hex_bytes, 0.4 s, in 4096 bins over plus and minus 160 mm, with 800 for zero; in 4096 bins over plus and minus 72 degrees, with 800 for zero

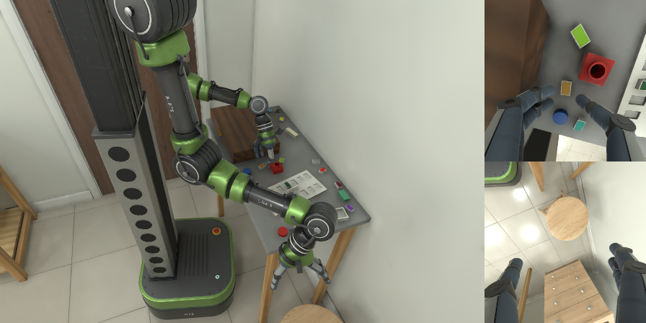R 177 812 381, 22 97 -14, 97 -20 9, 126, tips 0 -75 146, 12 74 147, -12 74 147. L 105 844 923, -3 100 4, 52 5 -85, 31, tips 0 25 145, 12 -24 146, -12 -24 147. Base. Camera 1700, 1 68 73, 100 -2 0

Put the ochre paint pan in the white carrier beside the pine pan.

800800800800800800000800800800800800800800800800811800913800800800C11800800800800800800800800800800800800
